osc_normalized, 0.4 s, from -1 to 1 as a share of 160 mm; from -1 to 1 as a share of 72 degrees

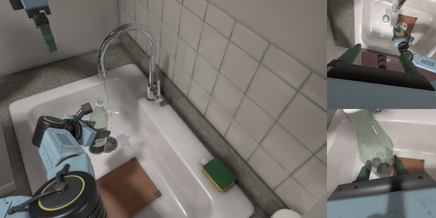R 460 -12 61, 65 27 -71, 40 -92 1, 59. L 408 106 371, 0 0 -100, 0 -100 0, 110. Camera 365 -490 709, 39 52 -76, 84 -53 7

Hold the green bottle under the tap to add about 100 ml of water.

[0.015, 0.292, -0.037, -0.018, 0.039, 0.051, 0.07, 0.000, 0.000, 0.000, 0.000, 0.000, 0.000, -1.00]
